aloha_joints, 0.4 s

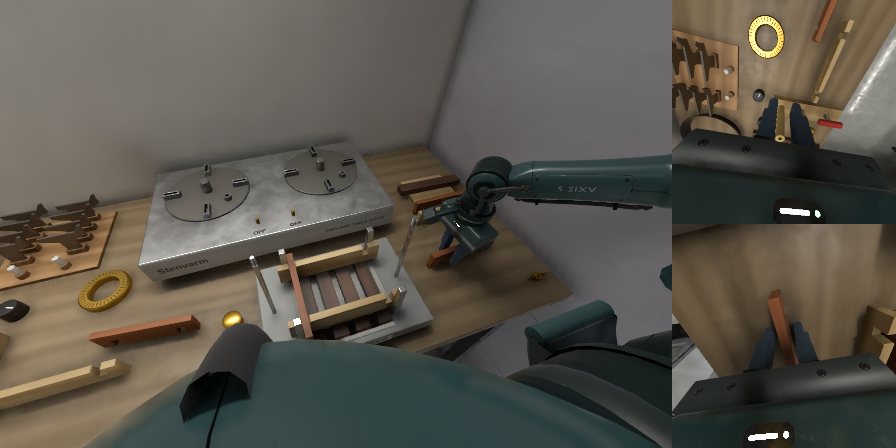R joints 96 79 -121 115 -100 67 -56, 356 -379 833, 0 0 -100, 100 6 0, 27. L joints 116 70 -109 91 99 -96 -70, 450 431 1038, 0 1 -100, -100 1 0, 18. Torso joints 391. Base. Head -18 48. Camera 104 -24 1317, 64 -21 -74, -31 -95 0
[2.033, 1.224, -1.911, 1.595, 1.721, -1.667, -1.225, 0.17, 1.678, 1.374, -2.118, 1.999, -1.742, 1.165, -0.976, 0.25, 0.391, 0.000, 0.000, 0.000, -0.314, 0.836]

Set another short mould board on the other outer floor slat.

[2.032, 1.224, -1.911, 1.595, 1.721, -1.667, -1.225, 0.17, 1.678, 1.374, -2.119, 1.998, -1.742, 1.164, -0.985, 0.00, 0.391, 0.000, 0.000, 0.000, -0.314, 0.837]
